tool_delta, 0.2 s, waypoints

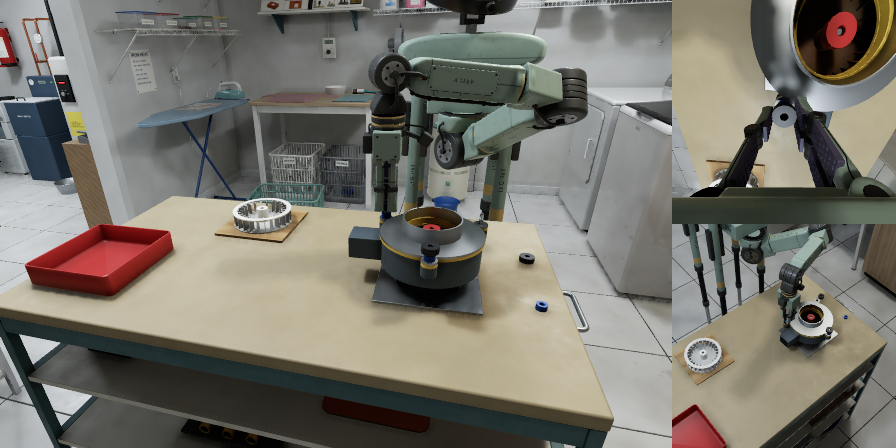R 95 305 769, 0 100 0, -17 0 -98, 27. Base. Camera 456, -1 42 91, 100 3 0

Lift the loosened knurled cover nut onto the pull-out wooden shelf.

R500500490500500506490 B500500500
